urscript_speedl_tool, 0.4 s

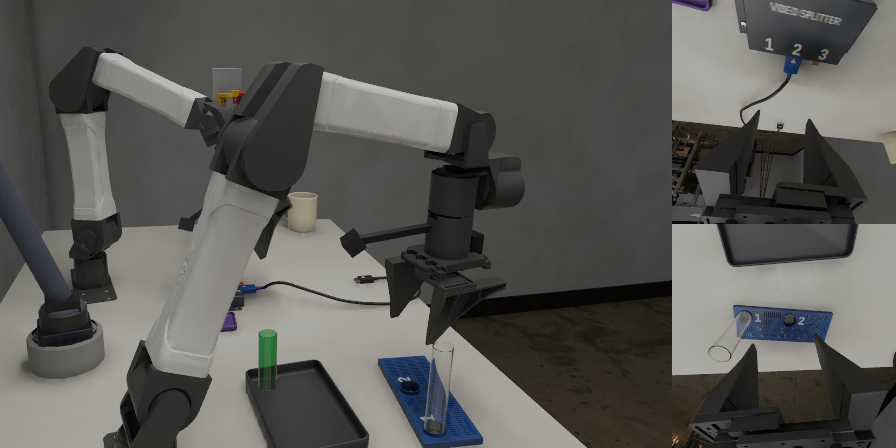R 112 312 656, 0 100 3, -48 -3 88, 75. L -134 336 1004, 46 87 18, -29 -4 96, 60. Camera 432, 1 27 96, 100 -4 0

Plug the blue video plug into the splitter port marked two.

halt
